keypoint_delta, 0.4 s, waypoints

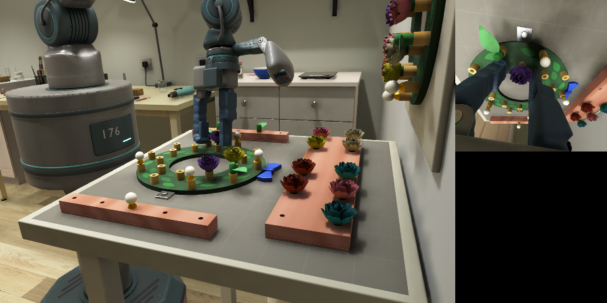R -18 189 656, -4 96 -26, 85 -11 -52, 44. Camera 1024, -2 31 95, 100 5 0

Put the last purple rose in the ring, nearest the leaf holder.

R501493499496501503504500498
